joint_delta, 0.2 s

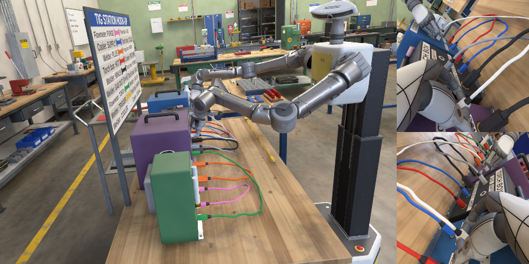R joints 61 49 -47 69 100 -65 -72, 779 -273 130, 31 0 -95, 2 100 0, 2, tips 18 38 121, 19 64 122, 7 48 68, -11 46 60. L joints 59 31 -38 75 77 -69 -54, 776 103 131, 30 1 -95, -3 100 0, 3, tips 17 -37 122, 20 -64 122, 7 -48 68, -11 -47 60. Torso joints 801. Base. Camera 770 1407 650, 0 -93 -36, -99 4 -9

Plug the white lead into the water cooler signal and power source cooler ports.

R507491501480500498490498t500499501i500500500m500500500r500500501 L507495500483503502488497t500500500i500501500m500501501r500501500 B500500500
